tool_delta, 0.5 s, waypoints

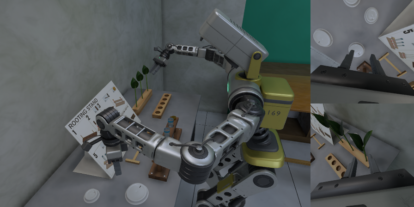R -45 539 1317, -64 64 -42, -55 0 84, 32. L -161 568 513, 0 100 0, -21 0 98, 48. Base. Camera 722, -2 52 86, 100 4 0

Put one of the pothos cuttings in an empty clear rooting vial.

R499506509499500500500 L500500500500500500500 B500500500
